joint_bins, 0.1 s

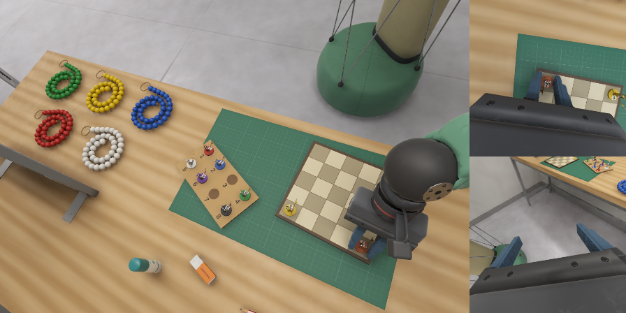R joints 42 27 -24 118 -83 88 -37, 654 -40 144, -12 85 -52, 98 20 9, 110. L joints -15 103 -1 93 -100 54 52, 699 846 23, 35 28 -89, 63 -78 0, 24. Torso joints 521. Camera 847 858 607, 2 -45 -89, -92 34 -19

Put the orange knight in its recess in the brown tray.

128 128 128 128 128 128 128 255 131 130 128 128 131 131 127 52 128
